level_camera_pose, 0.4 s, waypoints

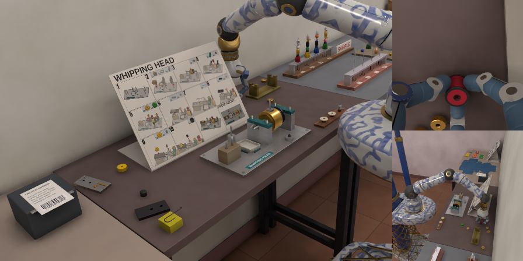R 77 558 1339, 0 100 0, -100 0 2, 19, tips 0 -17 146, 14 8 146, -17 10 146. Base. Camera 581, -4 45 89, 100 9 0
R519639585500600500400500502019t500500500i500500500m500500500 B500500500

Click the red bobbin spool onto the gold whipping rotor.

R525631588500600500400500502004t500514493i482489489m518490490
